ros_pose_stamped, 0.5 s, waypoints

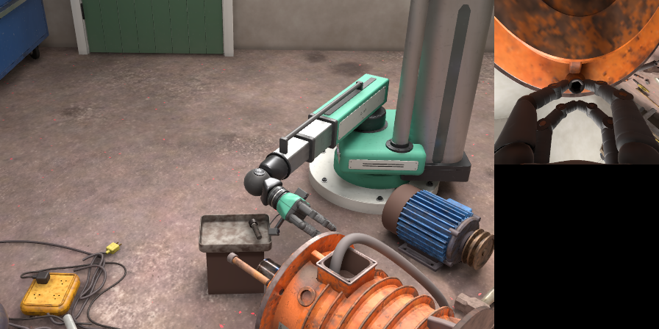R 231 755 306, -72 68 -15, -42 -60 -69, 17, tips 19 -17 145, 18 16 146, -18 4 144, -18 -5 144. Camera 349 1907 1184, 6 -86 -51, -100 -6 -1
pose: {position: {x: 0.2309, y: 0.7551, z: 0.3055}, orientation: {x: -0.759, y: -0.006, z: 0.472, w: 0.449}}
gripper: {position: 0.0168}
thumb: {thumb_x: 0.0190, thumb_y: -0.0166, thumb_z: 0.1449}
index: {index_x: 0.0184, index_y: 0.0162, index_z: 0.1462}
middle: {middle_x: -0.0184, middle_y: 0.0045, middle_z: 0.1442}
ring: {ring_x: -0.0184, ring_y: -0.0052, ring_z: 0.1439}

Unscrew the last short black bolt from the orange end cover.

pose: {position: {x: 0.2309, y: 0.7494, z: 0.2872}, orientation: {x: -0.660, y: -0.418, z: 0.158, w: 0.604}}
gripper: {position: 0.0020}
thumb: {thumb_x: 0.0186, thumb_y: 0.0040, thumb_z: 0.1359}
index: {index_x: 0.0184, index_y: -0.0184, index_z: 0.1266}
middle: {middle_x: -0.0184, middle_y: -0.0235, middle_z: 0.1267}
ring: {ring_x: -0.0184, ring_y: 0.0226, ring_z: 0.1266}
